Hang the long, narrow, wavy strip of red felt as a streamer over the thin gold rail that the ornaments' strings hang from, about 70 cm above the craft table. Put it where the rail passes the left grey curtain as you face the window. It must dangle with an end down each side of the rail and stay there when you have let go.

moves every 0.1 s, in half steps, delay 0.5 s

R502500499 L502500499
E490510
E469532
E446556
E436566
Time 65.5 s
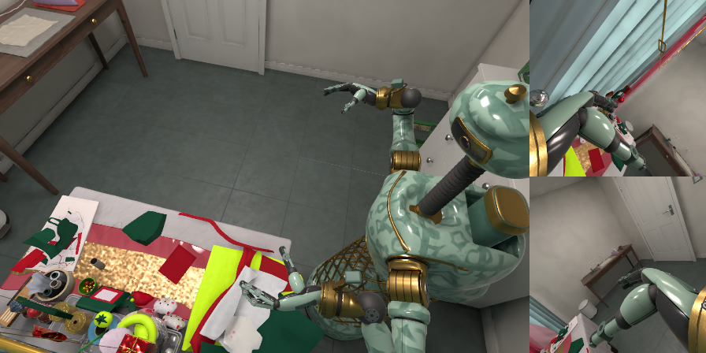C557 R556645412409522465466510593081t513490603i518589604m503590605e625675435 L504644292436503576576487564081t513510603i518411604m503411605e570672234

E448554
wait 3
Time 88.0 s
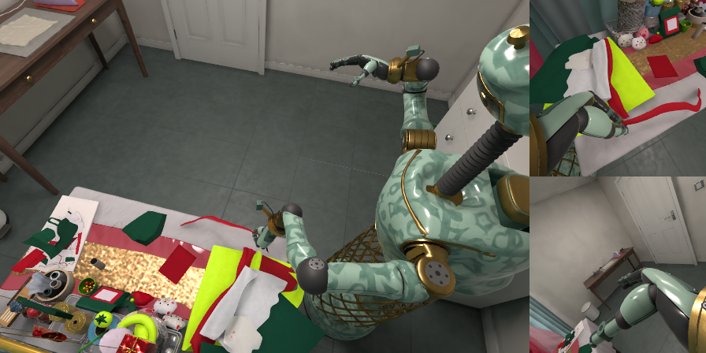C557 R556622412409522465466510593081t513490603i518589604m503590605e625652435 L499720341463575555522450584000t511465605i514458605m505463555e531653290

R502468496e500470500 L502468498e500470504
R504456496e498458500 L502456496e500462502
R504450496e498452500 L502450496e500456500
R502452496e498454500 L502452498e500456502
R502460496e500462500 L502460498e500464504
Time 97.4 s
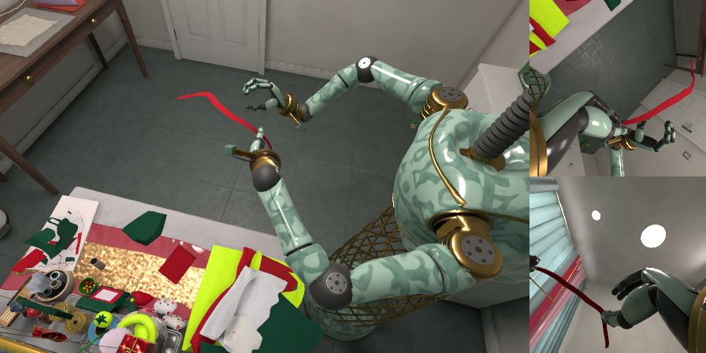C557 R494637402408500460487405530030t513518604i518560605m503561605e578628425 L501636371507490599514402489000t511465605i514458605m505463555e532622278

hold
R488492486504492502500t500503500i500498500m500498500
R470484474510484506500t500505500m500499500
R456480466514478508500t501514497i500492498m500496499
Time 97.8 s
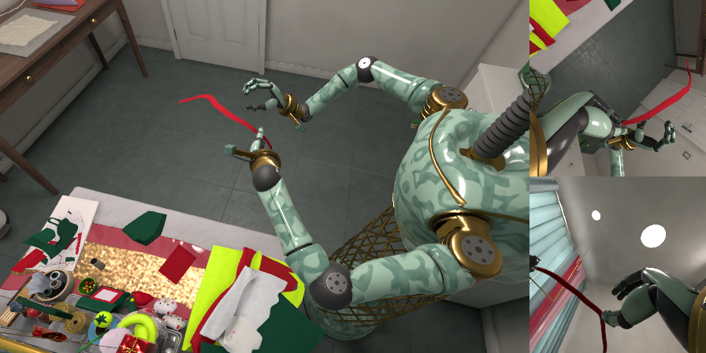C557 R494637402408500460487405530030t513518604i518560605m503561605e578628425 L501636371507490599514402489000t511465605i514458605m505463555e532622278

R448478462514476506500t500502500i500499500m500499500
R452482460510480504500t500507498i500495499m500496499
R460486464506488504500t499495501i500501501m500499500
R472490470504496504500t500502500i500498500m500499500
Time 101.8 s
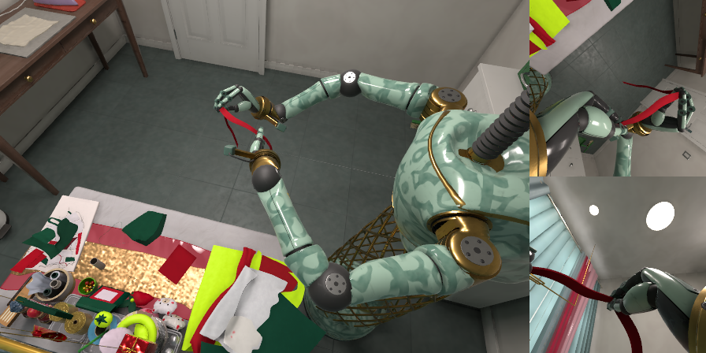C557 R476631388419500442471413540000t512536605i518543606m503541606e566629412 L501636371507490599514402489000t511465605i514458605m505463555e532622278

R504500498426500446500
R504500498430500450500
R504500498452500466500
R502498498484500488500t506537477i496474485
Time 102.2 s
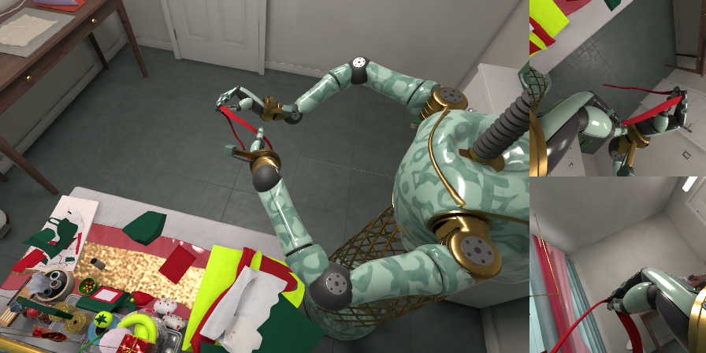C557 R476631388419500441445464576000t512536605i518543606m503541606e570623419 L501636371507490599514402489000t511465605i514458605m505463555e532622278

R502500500528502518500t504526486i498483491m501494495
R502502500564502544500t501501497i499503499m500509499
R502500500578500556500t500483500i499517501m500521501
R504500500580500558500t501479500i500519500m500518500
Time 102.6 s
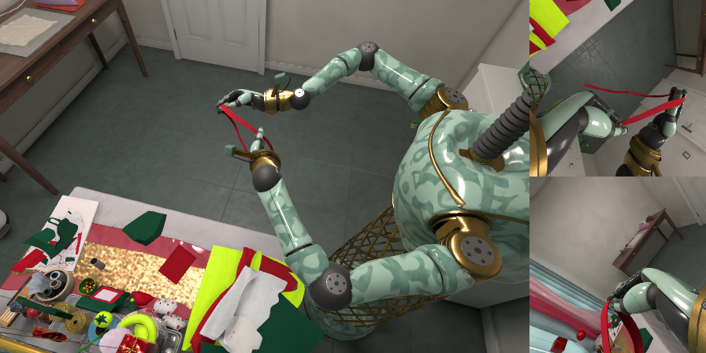C557 R477631388419500441444532577000t512536605i518543606m503541606e572614420 L501636371507490599514402489000t511465605i514458605m505463555e532622278

R504500498582500558500t501479500i500518499m500513499
R504498498582500558500t500491500i500507499m500504499
R506500498580500558500t500498500i500501500
R506500494574498554500t500500501i500499500m500501500
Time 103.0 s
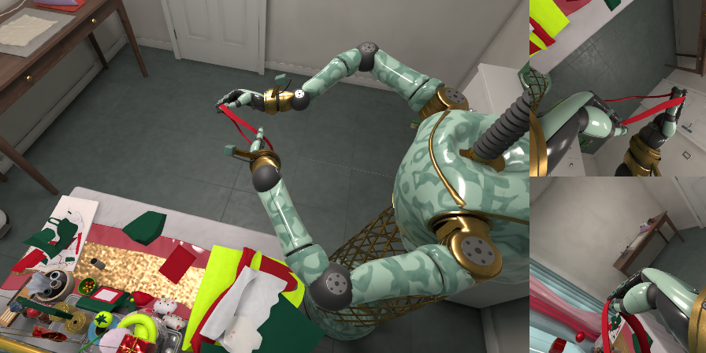C557 R476631388419501441442513580000t512536604i518544606m504544605e572617420 L501636371507490599514402489000t511465605i514458605m505463555e532622278

R506500492546498532500
R508498494516500510500
hold
R508496500t500499499i500502500m500501500
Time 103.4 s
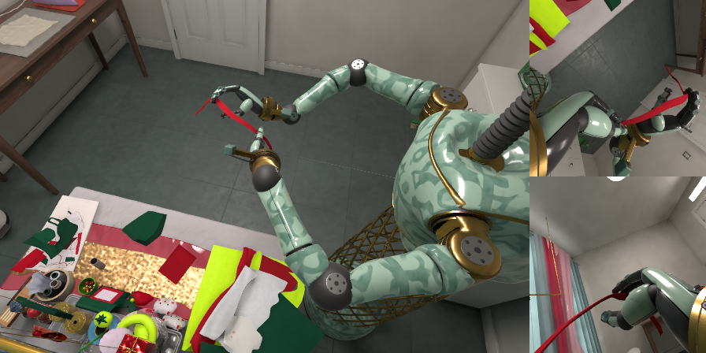C557 R476631388418500442453440565034t513516604i518563605m504562605e569626417 L501636371507490599514402489000t511465605i514458605m505463555e532622278

R512498502
R516500504i500501500
R522500510
R530504518
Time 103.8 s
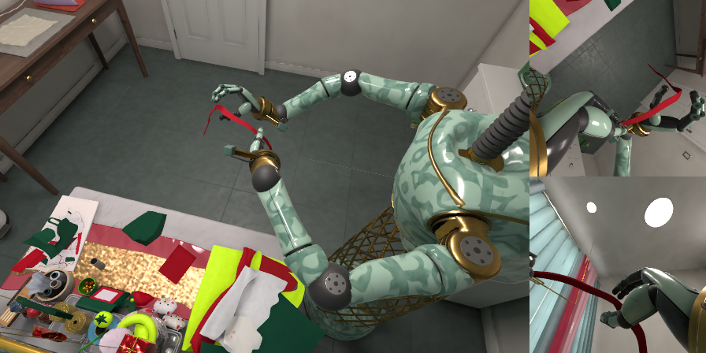C557 R476632388419500441473411538034t513516605i518562605m504563605e566629412 L501636371507490599514402489000t511465605i514458605m505463555e532622278

R546510528
R556514534
R550512530
R538510520
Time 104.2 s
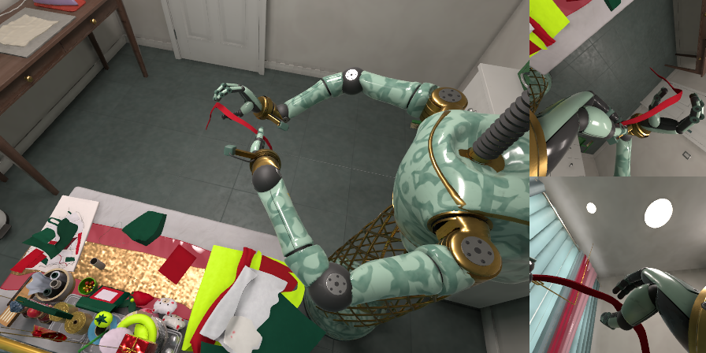C557 R478631389419500442473412538036t513515604i518564605m504564605e567629414 L501636371507490599514402489000t511465605i514458605m505463555e532622278

R520504508
hold
hold
hold
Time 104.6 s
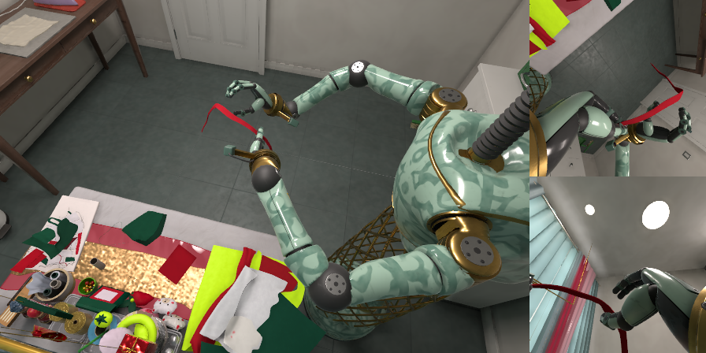C557 R486634395419500442473412538036t513515604i518564605m504564605e573628421 L501636371507490599514402489000t511465605i514458605m505463555e532622278

hold
hold
R506498498
R508498498
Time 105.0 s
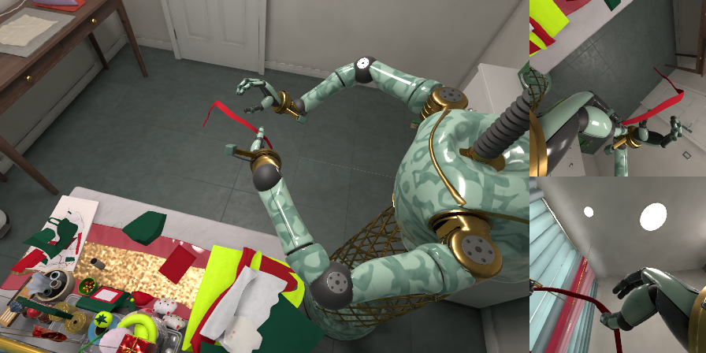C557 R491635398419500442473412538036t513515604i518564605m504564605e576627424 L501636372507490599514402489000t511465605i514458605m505463555e532622278

hold
hold
hold
hold
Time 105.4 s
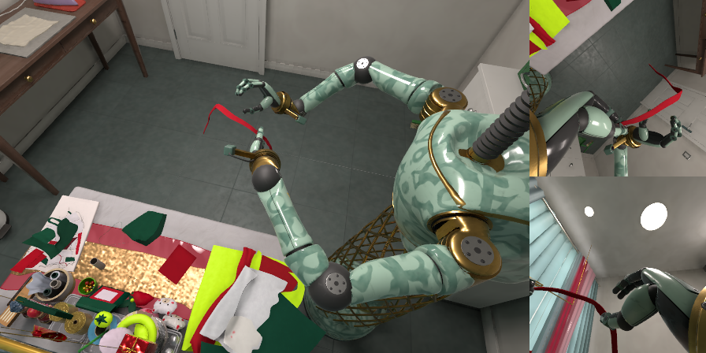C557 R491635398419500442473412538036t513515604i518564605m504564605e576627424 L501636371507490599514402489000t511465605i514458605m505463555e532622278

hold
hold
hold
hold
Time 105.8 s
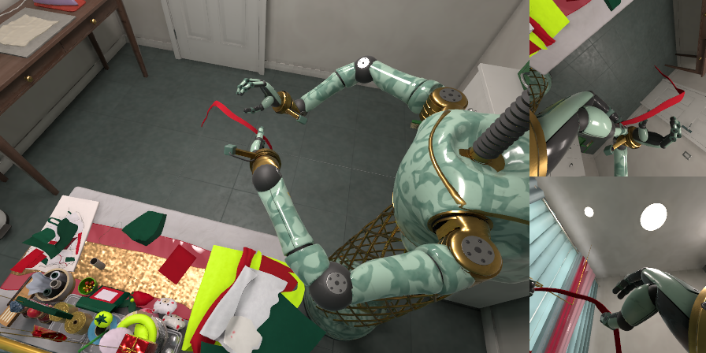C557 R491635398419500442473412538036t513515604i518564605m504564605e577627424 L501636372507490599514402489000t511465605i514458605m505463555e532622278

hold
hold
hold
hold
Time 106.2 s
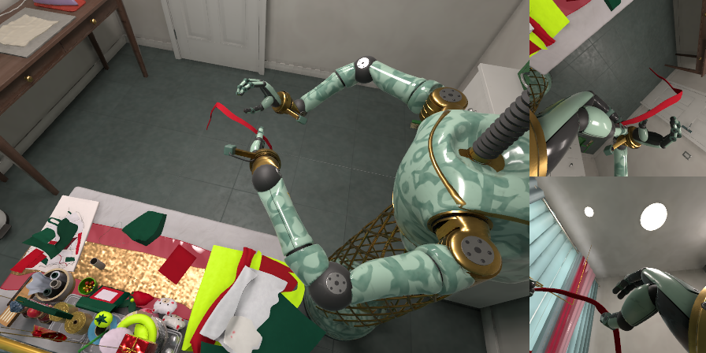C557 R491635398419500442473412538036t513515604i518564605m504564605e577627424 L501636371507490599514402489000t511465605i514458605m505463555e532622278

hold
hold
hold
hold
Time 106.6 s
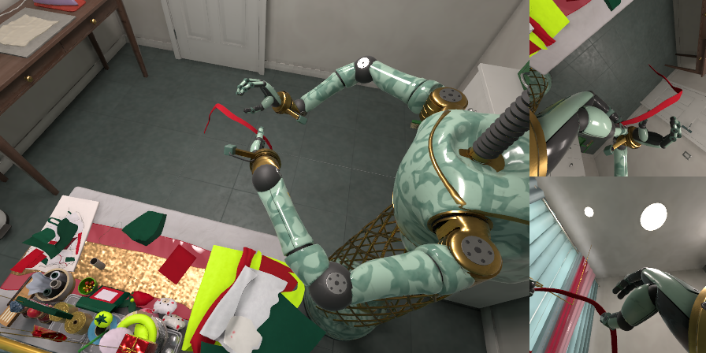C557 R491635398419500442473412538036t513515604i518564605m504564605e577627424 L501636371507490599514402489000t511465605i514458605m505463555e532622278

hold
hold
hold
hold
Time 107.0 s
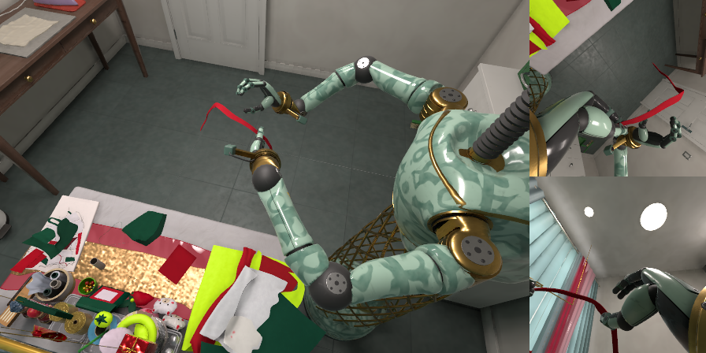C557 R491635398419500442473412538036t513515604i518564605m504564605e577627424 L501636371507490599514402489000t511465605i514458605m505463555e532622278

hold
hold
hold
hold
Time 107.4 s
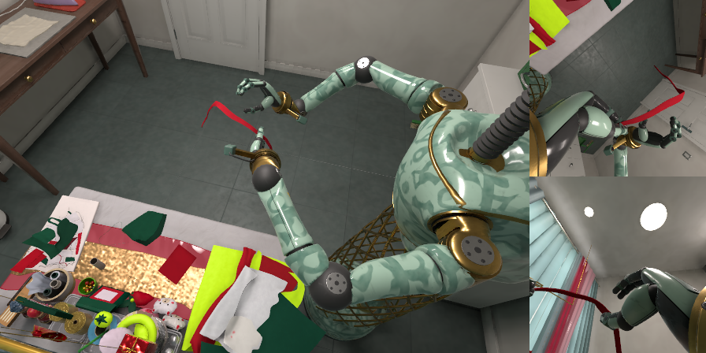C557 R491635398419500442473412538036t513515604i518564605m504564605e577627424 L501636371507490599514402489000t511465605i514458605m505463555e532622278

hold
hold
hold
hold
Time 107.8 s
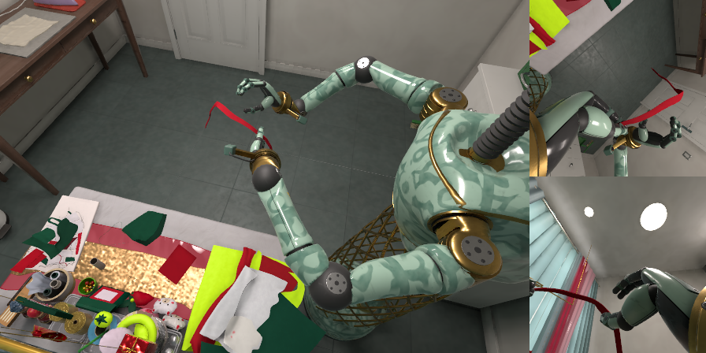C557 R491635398419500442473412538036t513515604i518564605m504564605e577627424 L501636371507490599514402489000t511465605i514458605m505463555e532622278

hold
hold
hold
hold
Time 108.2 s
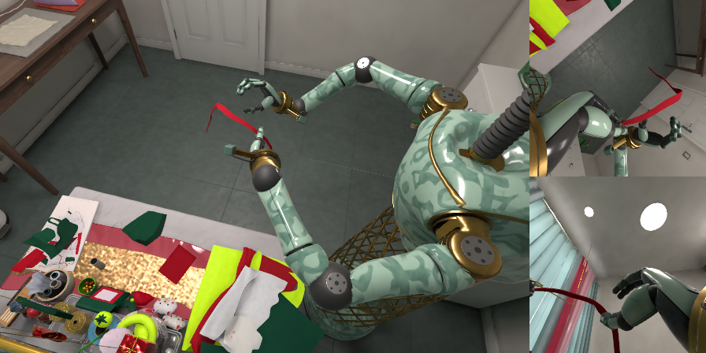C557 R491635398419500442473412538036t513515604i518564605m504564605e577627424 L501636371507490599514402489000t511465605i514458605m505463555e532622278

hold
hold
hold
hold
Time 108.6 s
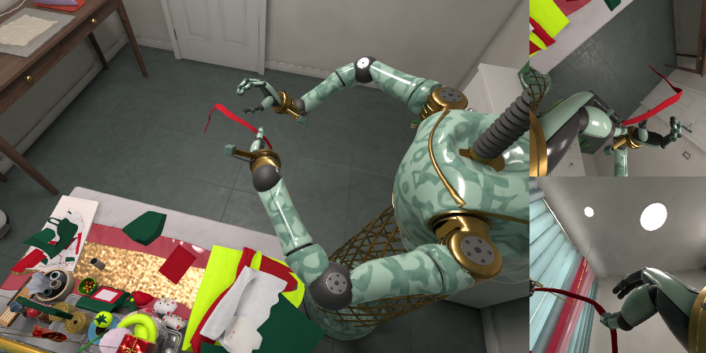C557 R491635398419500442473412538036t513515604i518564605m504564605e577627424 L501636371507490599514402489000t511465605i514458605m505463555e532622278

hold
hold
hold
hold
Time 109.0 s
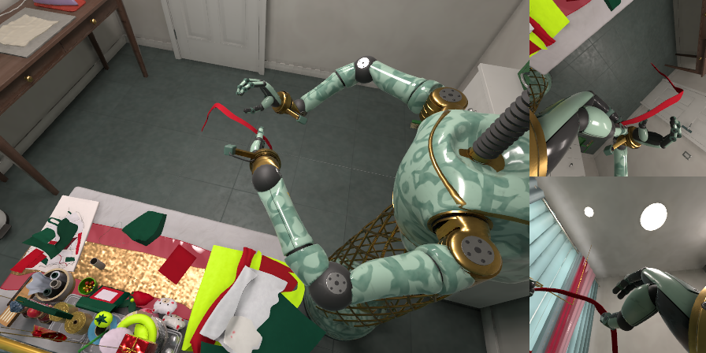C557 R491635398419500442473412538036t513515604i518564605m504564605e577627424 L501636371507490599514402489000t511465605i514458605m505463555e532622278

hold
hold
hold
hold
